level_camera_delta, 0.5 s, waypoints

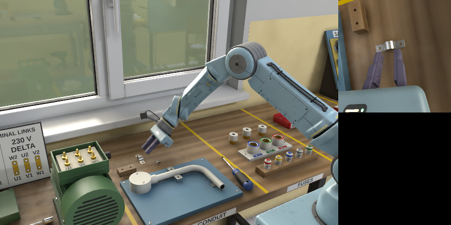R -79 612 1013, -66 68 -32, -43 0 90, 22. Base. Camera 651, 0 42 91, 100 -1 0

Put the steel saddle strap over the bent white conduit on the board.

R491508498499498500510
